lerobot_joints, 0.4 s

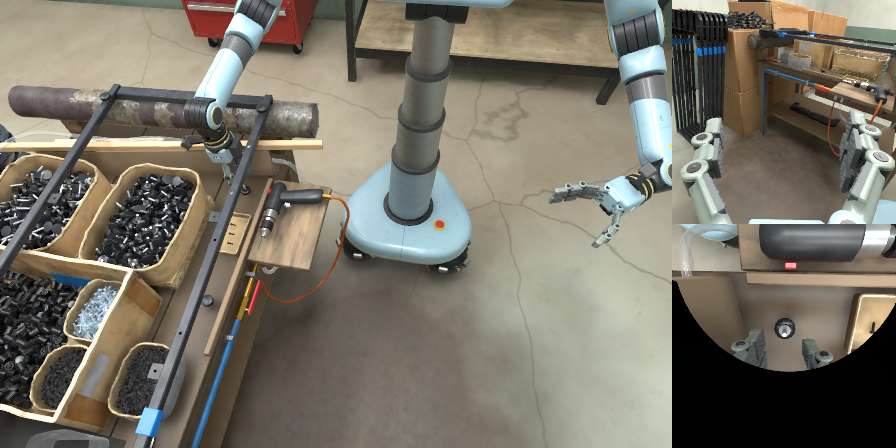R joints 1 34 82 39 -86 -98, 356 -453 60, -3 9 -100, 100 6 -3, 38. L joints -3 33 63 -47 70 -114, 428 340 168, 59 -80 -7, -80 -60 4, 104. Torso joints 555. Camera 990 3 938, -51 -16 -84, -21 98 -6
{"right_j1.pos": 0.5, "right_j2.pos": 34.0, "right_j3.pos": 82.1, "right_j4.pos": 39.5, "right_j5.pos": -85.5, "right_j6.pos": -98.1, "right_grip.pos": 36, "left_j1.pos": -3.1, "left_j2.pos": 33.2, "left_j3.pos": 62.7, "left_j4.pos": -47.1, "left_j5.pos": 70.0, "left_j6.pos": -114.3, "left_grip.pos": 100, "t1.pos": 554.6}

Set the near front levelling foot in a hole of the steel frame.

{"right_j1.pos": 1.6, "right_j2.pos": 30.9, "right_j3.pos": 76.7, "right_j4.pos": 36.6, "right_j5.pos": -82.1, "right_j6.pos": -100.9, "right_grip.pos": 36, "left_j1.pos": -3.1, "left_j2.pos": 33.2, "left_j3.pos": 62.6, "left_j4.pos": -47.1, "left_j5.pos": 70.1, "left_j6.pos": -114.4, "left_grip.pos": 100, "t1.pos": 554.5}
